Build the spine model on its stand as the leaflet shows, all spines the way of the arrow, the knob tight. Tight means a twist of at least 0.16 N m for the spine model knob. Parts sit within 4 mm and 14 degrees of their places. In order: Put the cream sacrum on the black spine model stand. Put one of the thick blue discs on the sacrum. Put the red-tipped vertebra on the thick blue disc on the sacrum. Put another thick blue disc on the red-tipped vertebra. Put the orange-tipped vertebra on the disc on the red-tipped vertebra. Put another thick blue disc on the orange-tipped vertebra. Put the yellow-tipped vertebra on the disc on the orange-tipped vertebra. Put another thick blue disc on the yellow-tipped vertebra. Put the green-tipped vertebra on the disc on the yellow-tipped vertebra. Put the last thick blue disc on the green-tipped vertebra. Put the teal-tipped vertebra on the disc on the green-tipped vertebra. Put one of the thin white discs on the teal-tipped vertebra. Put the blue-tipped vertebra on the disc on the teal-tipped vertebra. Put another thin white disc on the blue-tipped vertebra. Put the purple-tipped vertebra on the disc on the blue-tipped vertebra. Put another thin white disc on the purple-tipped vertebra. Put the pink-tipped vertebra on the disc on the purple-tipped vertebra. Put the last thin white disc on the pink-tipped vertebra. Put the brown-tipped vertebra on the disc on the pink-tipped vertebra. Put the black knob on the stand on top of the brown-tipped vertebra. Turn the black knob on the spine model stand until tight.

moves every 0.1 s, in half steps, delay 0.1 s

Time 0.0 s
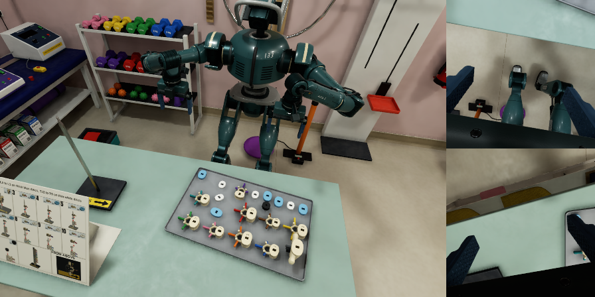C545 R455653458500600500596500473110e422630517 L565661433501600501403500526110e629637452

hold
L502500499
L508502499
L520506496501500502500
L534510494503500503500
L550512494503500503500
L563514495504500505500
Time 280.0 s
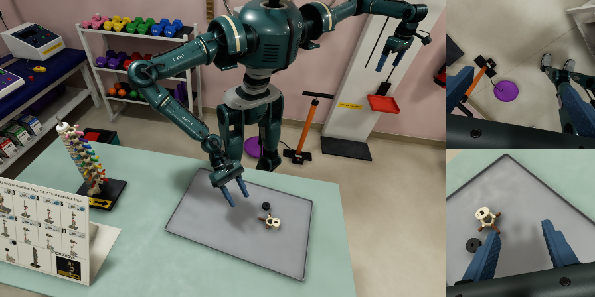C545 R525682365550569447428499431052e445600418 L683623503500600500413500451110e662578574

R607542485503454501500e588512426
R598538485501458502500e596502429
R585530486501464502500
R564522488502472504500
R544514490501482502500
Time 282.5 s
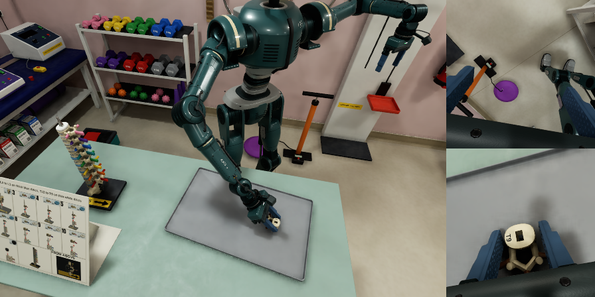C545 R555708359566571474464499407045e477613402 L683623503500600500413500451110e662578574

hold
R500500500500500500493
hold
hold
R500498500500500500493
R500482500
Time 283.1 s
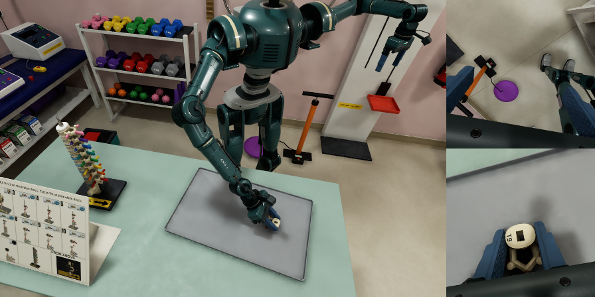C545 R555708359566571474464499407035e477613402 L683623503500600500413500451110e662578574

R500464500
R500450500
R500444500
R502448499
R500460500500500500500
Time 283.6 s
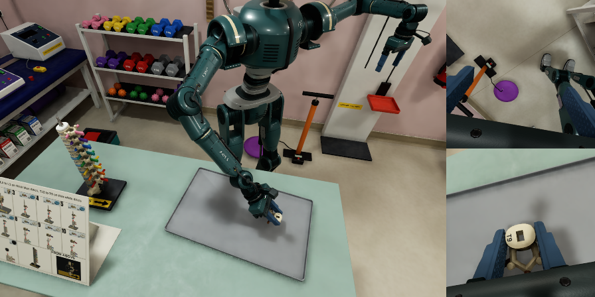C545 R555696359566571474464499407034e474603400 L683623503500600500413500451110e662578574

R500478500
hold
hold
hold
R489498500500506500500
R476494499499514498500
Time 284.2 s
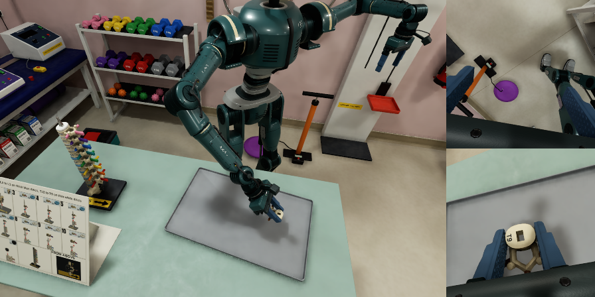C545 R555693359566571474464499407034e473600400 L683623503500600500413500451110e662578574

R456490499499522498500
R438488498499530498500
R418482500499542498500e413520556
R402474500499550498500e409516567
R392466500497554499500
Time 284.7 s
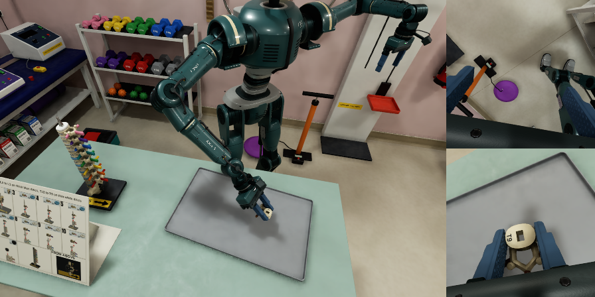C545 R539690360557570456439499420034e454604412 L684623503500600500413500451110e662578574

R390462501497554499500
R389458504499554498500
R390456507500554500500
R391452509501554502500
R394450510503552501500
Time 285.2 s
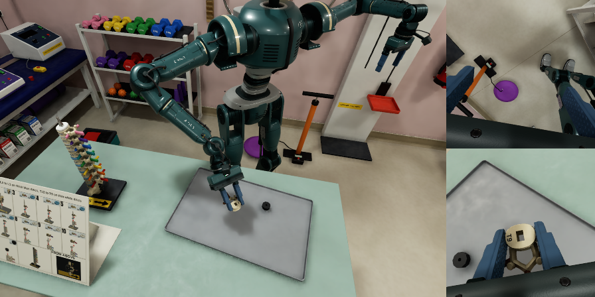C545 R509679361529569434409499459034e438595426 L683623503500600500413500451110e662578574

R394448512502552499500
R395446514502552499500
R396444516503550501500
R397442518503548501500
R399442519503548501500
